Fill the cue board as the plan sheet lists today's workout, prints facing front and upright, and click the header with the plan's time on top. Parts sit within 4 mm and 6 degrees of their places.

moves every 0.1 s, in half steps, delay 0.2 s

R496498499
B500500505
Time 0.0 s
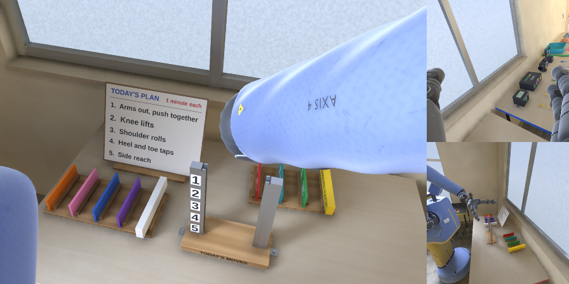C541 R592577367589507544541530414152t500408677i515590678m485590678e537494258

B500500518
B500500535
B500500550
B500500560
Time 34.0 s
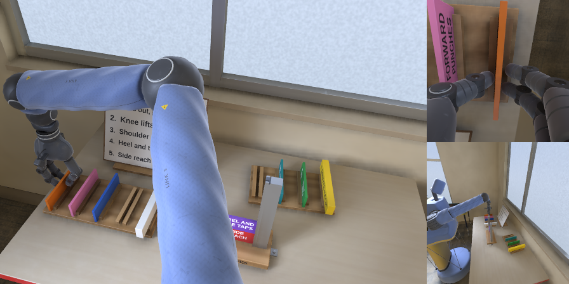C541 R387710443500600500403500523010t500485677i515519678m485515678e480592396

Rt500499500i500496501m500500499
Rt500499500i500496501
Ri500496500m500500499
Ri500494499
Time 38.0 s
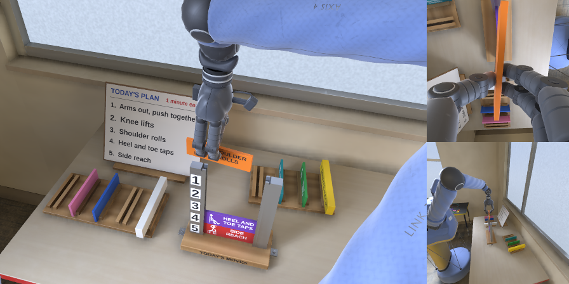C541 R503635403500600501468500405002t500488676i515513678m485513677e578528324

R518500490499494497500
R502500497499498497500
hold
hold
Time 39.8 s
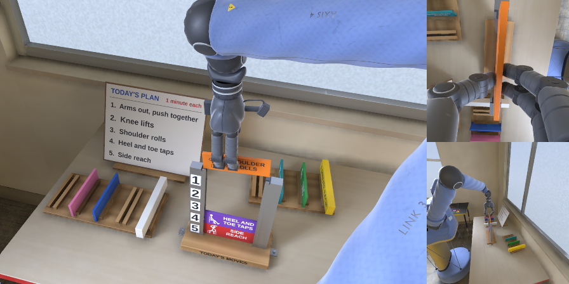C541 R511641401510600498477500403002t500488676i515513678m485513677e577527324

R493506500501500503500
R496508499501500506500
R499512497503500507500
R499514497502500508500e528518494
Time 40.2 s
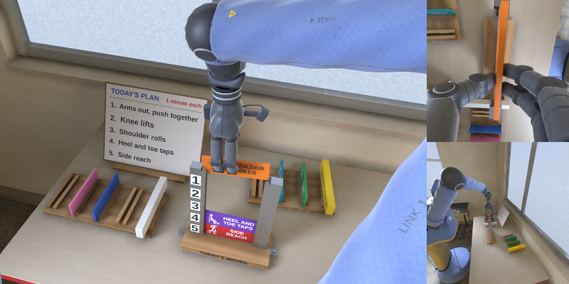C541 R511643401509600498477500403002t500488676i515513678m485513677e578529325

R498518499502500508500
R500526500502500508500
R498540499
R498552499501500503500
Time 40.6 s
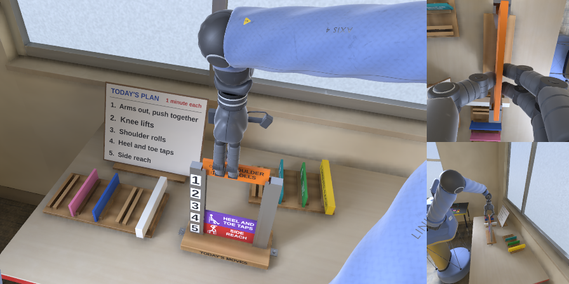C541 R512648401503600500477500403002t500488676i515513678m485512677e585534324

R498568499e521538526
R497580498502500501500e518542531
R497588498e516544537
R497584498e514544538
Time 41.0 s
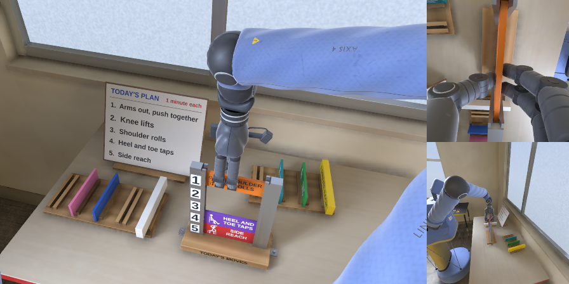C541 R512659401501600500477500403002t500488676i515513678m485513677e588539328

R497568498e511538531
R497554498e511534524
R497536498e508524517
R497522498
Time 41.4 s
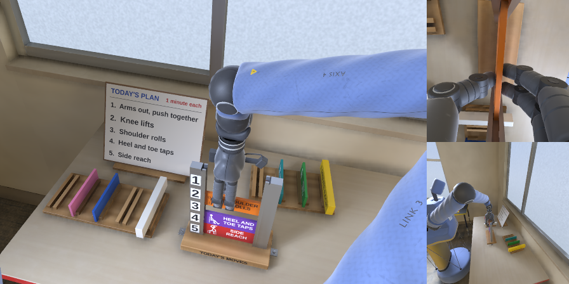C541 R512677401500600500477500403002t500488676i515513678m485513677e589547336

R497508498
hold
R498502499
hold
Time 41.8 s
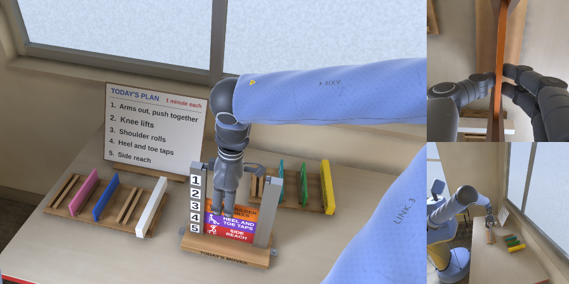C541 R512682401500600500477500403002t500488676i515512678m485512677e590550339

Rt500512495i500489496m500489496
R498500499t500504499i500496499m500496499
R498496499t500499500i500501500m500501500
R498482499t500498500i500502500m500502500
R497466501t500497500i500503500m500503500
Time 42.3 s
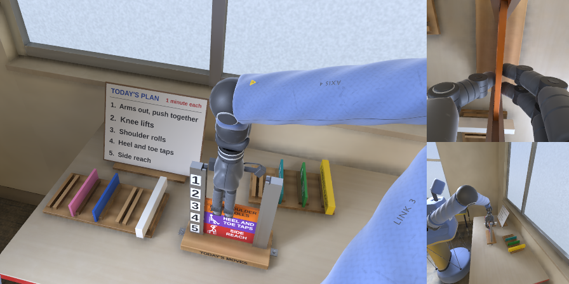C541 R512682401500600500477500403004t500486677i515513678m485513677e590550339

R499448509t500496500i500504500m500504500
R504444519t500487500i500512500m500513500e494478484
R512462547500502500500t500486500i500513500m500514501e488486500
R523484570500506500500m500510501e500524526
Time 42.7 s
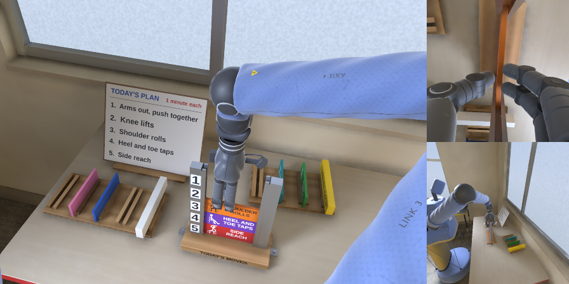C541 R512675402500600500477501403011t500483677i515517678m485517677e590548336

R540504577500518500500e517552535
R555516570500528500500
R557516552501534498500
R555514536501536498500
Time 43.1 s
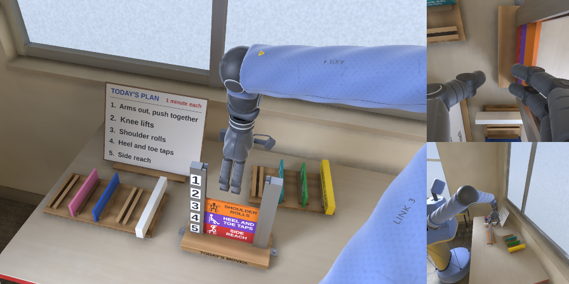C541 R521673419499600499465499406036t500470677i515529678m485528678e591553340

R553514528501538498500
R552518527501538498500
R550520526501536498500
R553518525501536498500e517524499
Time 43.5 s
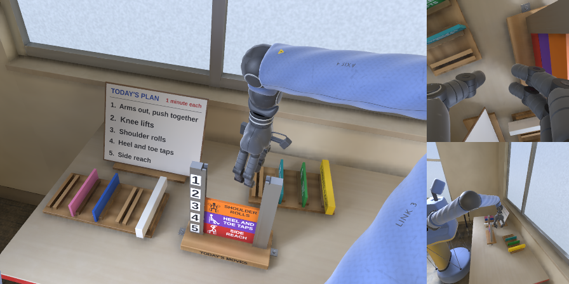C541 R532677426499600499443499418036t500470677i515529678m485528678e594557341

R553516525501536498500e514522500
R551514524501536498500e515524503
R551516524501536498500e515526503
R551518524501536498500
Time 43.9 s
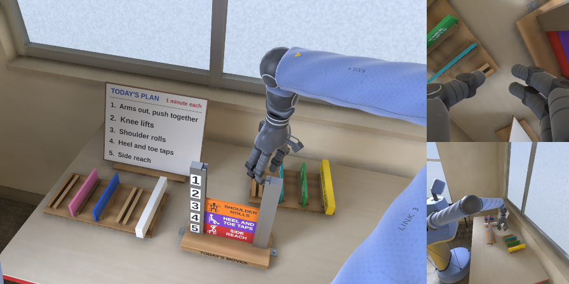C541 R545682432499600499421499439036t500470677i515529678m485528678e598563341

R551518524501536498500
R550516526501536498500
R550514526501536498500
R551516524501536498500
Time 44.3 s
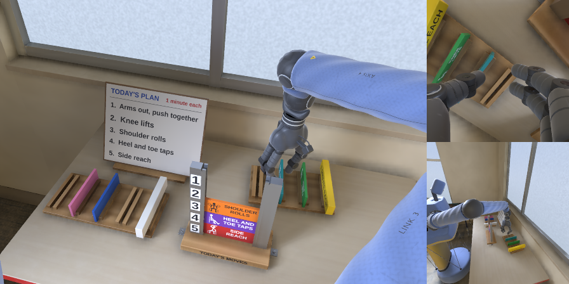C541 R556686438500600499408499460036t500470677i515529678m485528678e600567342

R553516525501536498500
R553516525501536498500e505524511
R551516524501536498500e502520511
R550514526501536498500
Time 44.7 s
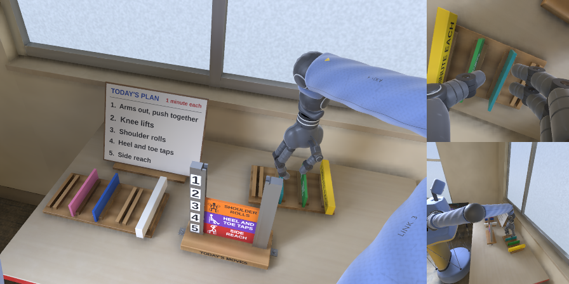C541 R567690443499600499401499486036t500470677i515529678m485528678e602573343

R542514520501530498500
R532510514501522498500
R517502507501512498500
hold
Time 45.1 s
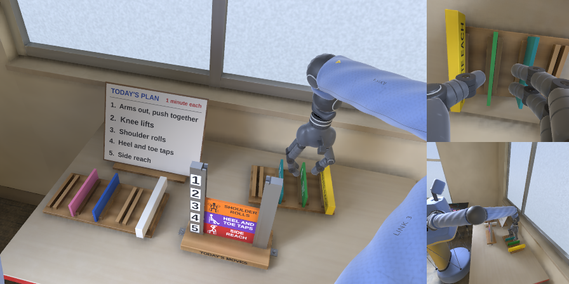C541 R578694449500600499401500511036t500470677i515529678m485528678e603577345

hold
hold
R500514507t500504500i500495500m500495500
R503532517t500505500i500494500
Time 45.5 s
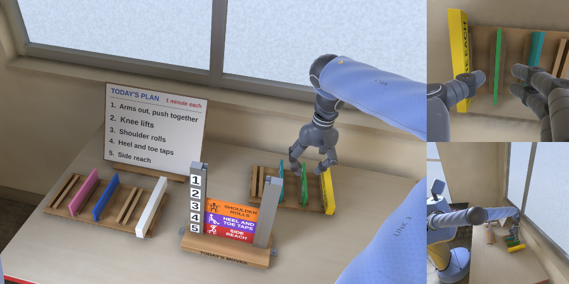C541 R579694449500600500401500514036t500470677i515529678m485528678e603578346

R503548521t500505500m500494500
R502552523t500505500i500494500m500494500
R499550516t500505500i500494500m500494500
R499538509t500505500i500494500m500494500e495522516
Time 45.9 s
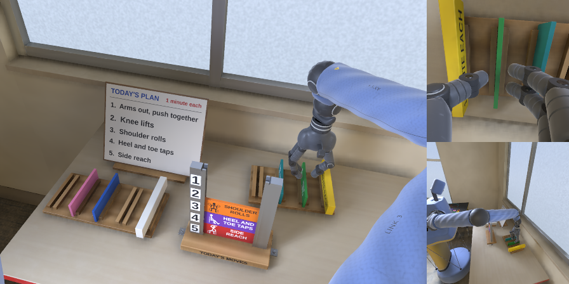C541 R580702453500600499401500514026t500475677i515524678m485523678e602582349

R501518503t500505500i500494500m500494500e497512508
R497502501t500505500i500494500m500494500
Rt500505500i500494500m500494500
Rt500505500i500494500m500494500
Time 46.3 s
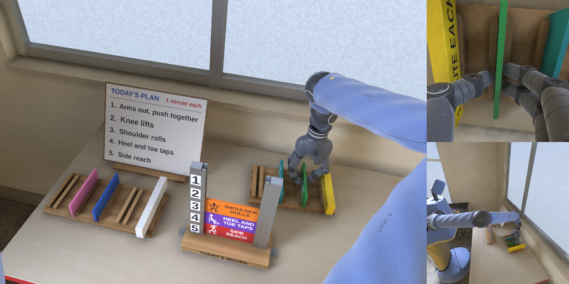C541 R581710456500600500401500514013t500481677i515517678m485516678e601587353

Rt500505500i500494500m500494500
Rt500501499i500498499m500498499
Rt500507497i500494497m500494497
Rt500515493i500489494m500489494
Rt500520490i500485493m500485493
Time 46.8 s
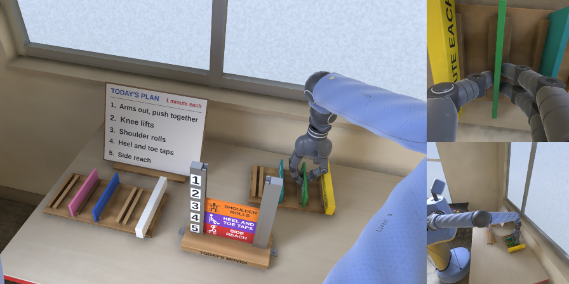C541 R581710456500600500401500514005t500484677i515512679m485511679e601587353

Rt500519491
hold
hold
hold
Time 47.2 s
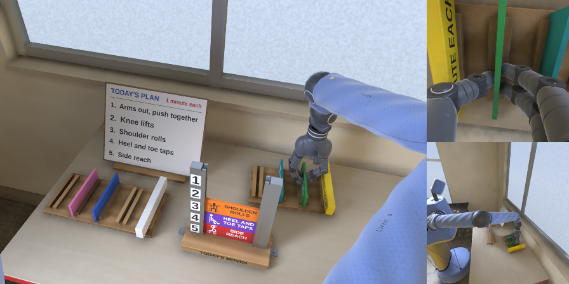C541 R581710456500600500401500514002t500486676i515511678m485510678e601587353

R499478497
R498458496
R487432491501494498500
R476416482500486500500
R462410470500476500500e494448477
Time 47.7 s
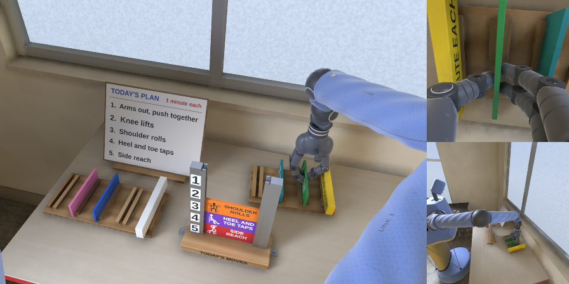C541 R581706455500600500401500514002t500486676i515511678m485510678e601585352

R452416461500468500500e492446476
R446422458498466499500e494452477
R445426457497464501500e494456477
R444430458497464501500e491456477
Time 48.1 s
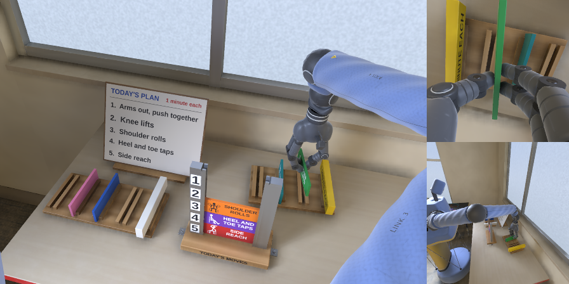C541 R573688450500600501400500497002t500486676i515511678m485510678e601573345

R442430457499464502500e491458477
R443428455499464502500e489456476
R445426457497464501500e488458478
R442428457498462499500e485460478
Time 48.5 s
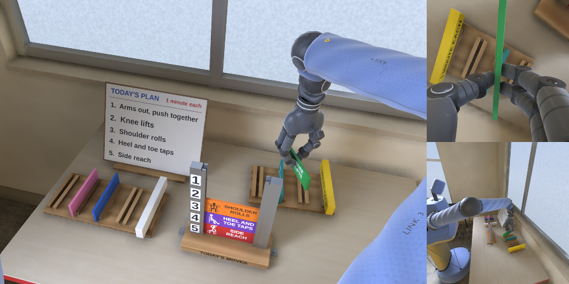C541 R562673440500600501404501471002t500486676i515511678m485510678e600563339

R442430457498462499500e485460478
R445430457497464501500e485460478
R445432457499466502500e485462478
R440438456499464502500e482460476
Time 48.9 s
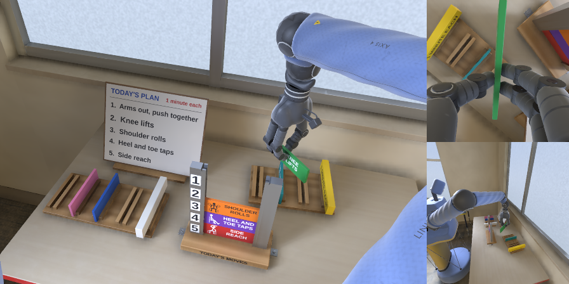C541 R548656430501600501418501442002t500486676i515511678m485510678e596550331

R437444454497464501500e465442470
R435452453497464501500e464442471
R433456449500464500500e476460475
R434466447500464500500e489476481
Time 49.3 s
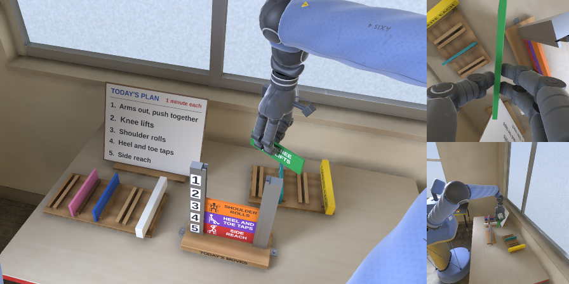C541 R538645421500600501434501425002t500486676i515511678m485510678e592541326

R433474446497464501500e488480485
R431480448497464501500e488482490
R433488449499468502500e491488492
R445494459499476502500e496492495
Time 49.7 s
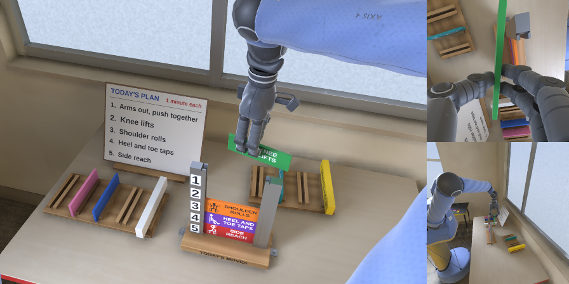C541 R523638410501600501457501410002t500486676i515511678m485510678e587533320

R462496470499482502500
R479498484
hold
hold
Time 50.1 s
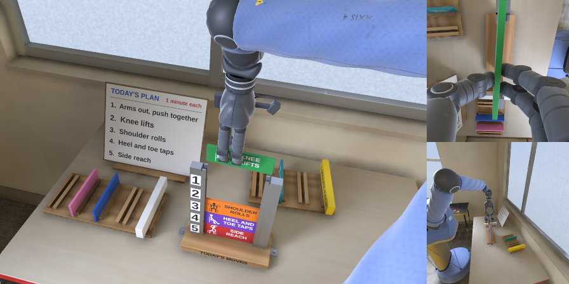C541 R512636400501600501477501403002t500486676i515511678m485510678e585530319

hold
R494500498499498494500
R494504498498498489500
R493510500496498488500
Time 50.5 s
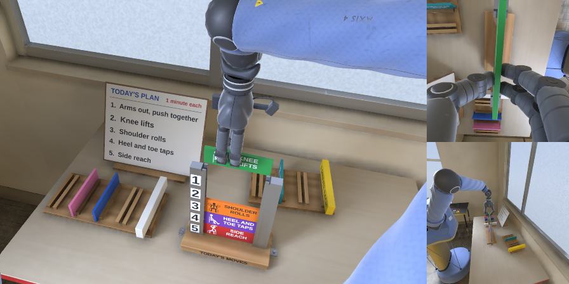C541 R512637400500600500476500403002t500486676i515511678m485510678e585530319

R494516498496500488500
R497518498
R497516498
R497512498
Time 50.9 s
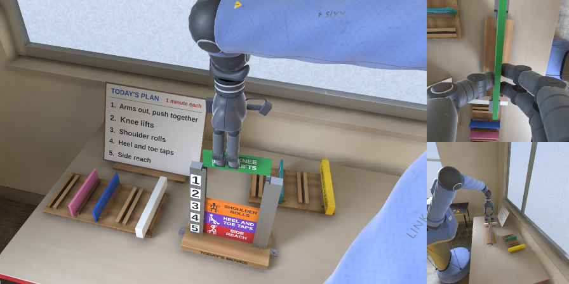C541 R511640400509600498478500403002t500486676i515511678m485510678e578528324

R494506498
R493506500501500503500
R496508499502500504500
R499512497503500507500
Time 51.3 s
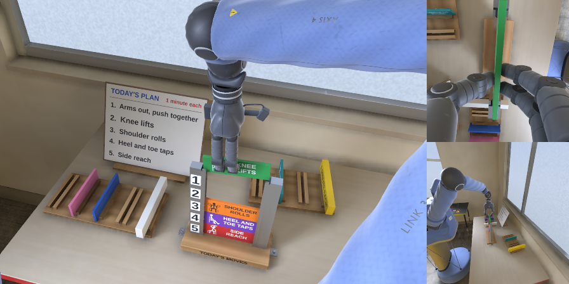C541 R510643400509600498478500403002t500486676i515511678m485510678e579529326

R499514497502500508500
R501518498502500508500e532524492
R501524498502500508500e532526495
R499536497501500506500e530530505
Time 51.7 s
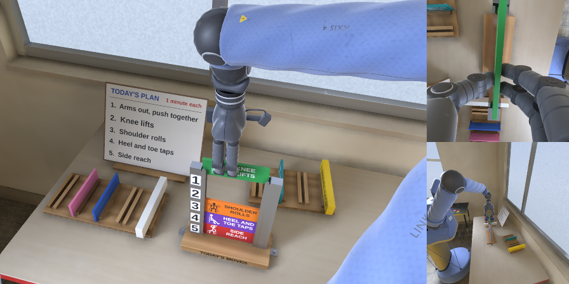C541 R511646400505600499477500403002t500486676i515511678m485510678e583532325

R498548499502500504500e523530515
R498560499
R497568498
R498560499
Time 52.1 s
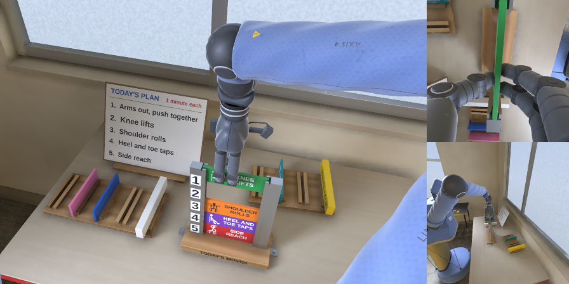C541 R511654400500600500477500403002t500486676i515511678m485510678e587537326

R498544499
R497530498e504516512
R498520496
R498508499
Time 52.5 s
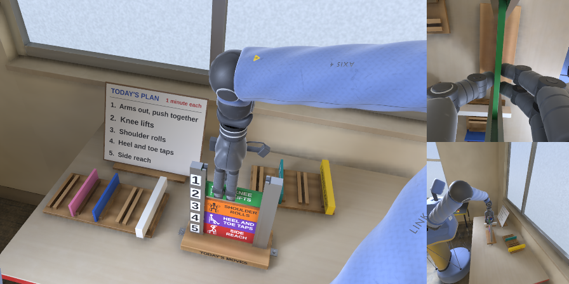C541 R511668400500600500477500403002t500486676i515511678m485510678e590544332

hold
hold
hold
R497498498t500509496i500493497m500492497
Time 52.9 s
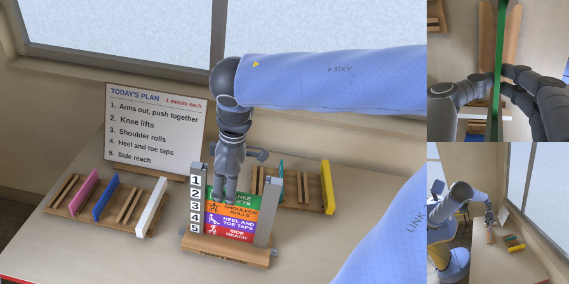C541 R511670400500600500477500403002t500486676i515511678m485510678e590545333

R498494496t500499500i500499500m500499500
R498482499t500499500i500501500m500501500
R498462499t500498500i500503500m500503500
R497434498t500497500i500504500m500504500
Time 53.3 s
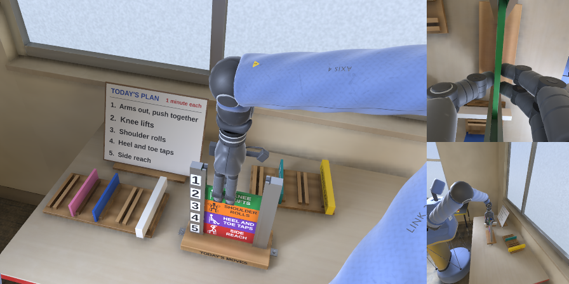C541 R511669400500600500477500403004t500485676i515511678m485511678e590545333

R497412498t500492500i500510500m500510500e490462465
R490402501500502500500t500486500i500515500m500516500e480456465
R478408505498508499500t500489500i500513500e474460478
R455434514498518499500e464472507
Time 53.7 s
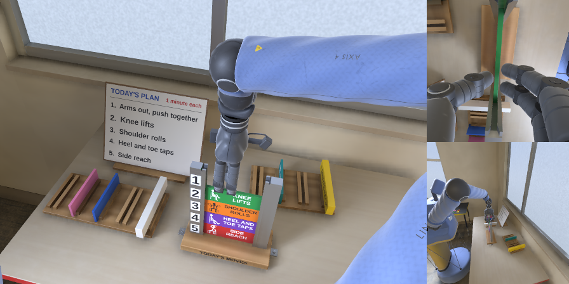C541 R512657400500600501477501403012t500480676i515516678m485516678e589539327

R434460521498526499500e453482531
R420484527500532500500m500501500e448492550
R413500527500536500500i500501500e448500557
R414508525500536500500
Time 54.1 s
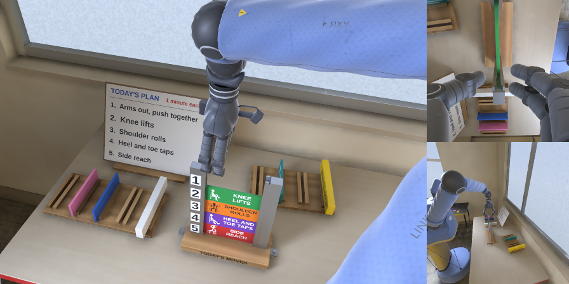C541 R503642403500600500466500406036t500470676i515528678m485529678e580532327

R418516523500536500500
R421522525502536501500
R422526523502536501500e453520560
R424532522502536501500e450520558
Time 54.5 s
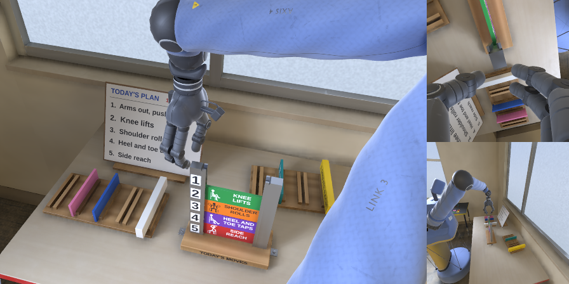C541 R485644409500600499441500419037t500470676i515529678m485529678e568532340

R424538522502536501500
R428544522502536501500
R429548520502536501500
R432554520502536501500
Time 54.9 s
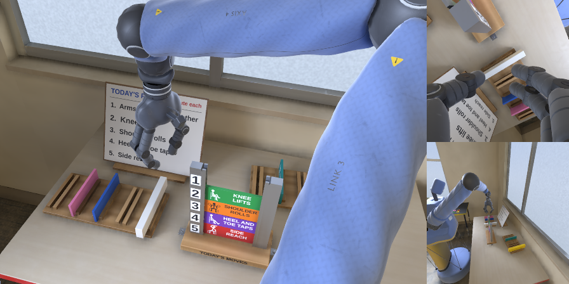C541 R468651414500600500421500438037t500470676i515529678m485529678e556536353

R433556518502536501500e451542556
R433560518502536501500
R433558518502534501500
R435560519502536501500
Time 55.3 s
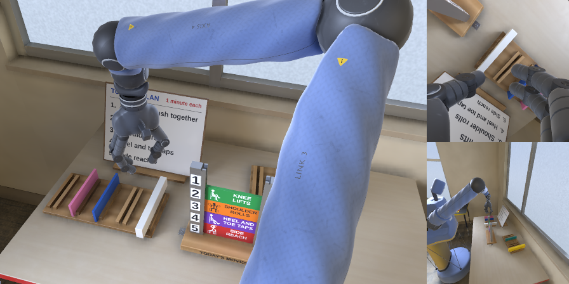C541 R452665420500600500406500465037t500470676i515529678m485529678e542547369

R436560520502536501500
R436562518500536500500e445552547
R433562518502536501500
R436558518503534499500
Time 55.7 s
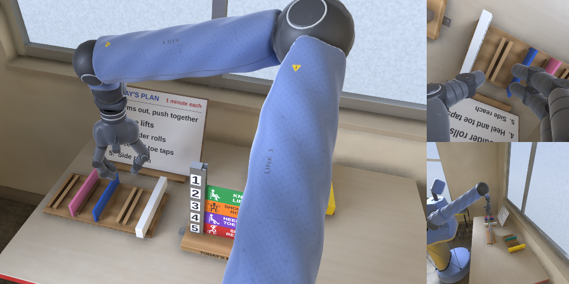C541 R438679424500600500400500492037t500470676i515529678m485529678e530559380

R441556516503532499500
R453544512502526501500
R467528510502518501500
R483512503
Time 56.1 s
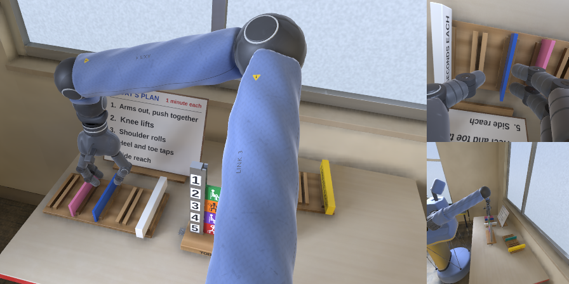C541 R424692428501600500402501518037t500470676i515529678m485529678e519570388

hold
hold
hold
hold
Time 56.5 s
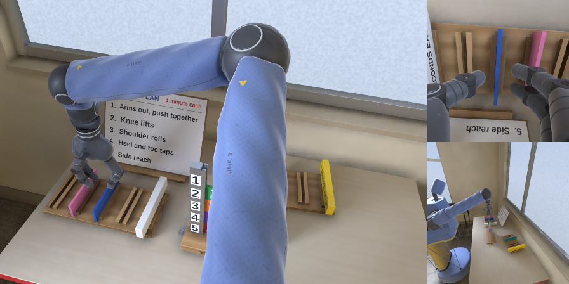C541 R421695429500600500403500523037t500470676i515529678m485529678e517571389

R500514507t500505500i500495500m500495500e497510505
R502532518e493522510
R503548524i500495500m500495500e492536516
R503556521t500505500i500495500m500495500e493540517
